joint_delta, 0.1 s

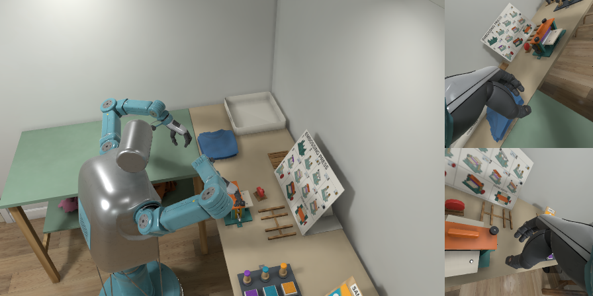R joints 151 38 -118 130 92 -97 134, 456 -224 173, 2 1 -100, 59 -80 0, 47, tips 15 16 125, 24 78 126, 6 78 126. L joints 127 75 -91 131 96 -67 19, 446 231 179, 0 0 -100, -77 64 0, 35, tips 15 -22 125, 24 -72 125, 6 -72 125. Torso joints 173. Base. Camera -103 -1183 1423, 37 66 -65, 86 -51 -3

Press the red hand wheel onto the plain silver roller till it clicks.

R460443491424493498564521t501490500i500509500m500509500 Lt501501500i500500500m500500499 B500500500
